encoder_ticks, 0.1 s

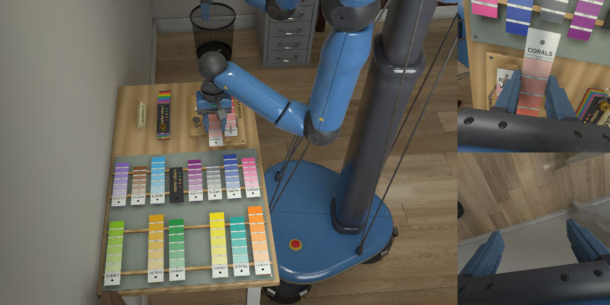R joints 33 15 98 0 -113 -33, 448 -455 94, 0 0 -100, 0 100 0, 94. L joints -21 -5 118 -1 -114 -61, 373 105 73, 0 1 -100, 99 14 0, 38. Torso joints 695. Base. Camera 260 1079 1121, 5 -64 -77, -100 -6 -1
2423,2223,3159,2048,762,1672,94,1806,1996,3393,2039,754,1354,38,695,0,0,2048

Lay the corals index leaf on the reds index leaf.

2424,2223,3159,2048,762,1672,94,1704,2000,3386,2045,756,1458,34,695,0,0,2048
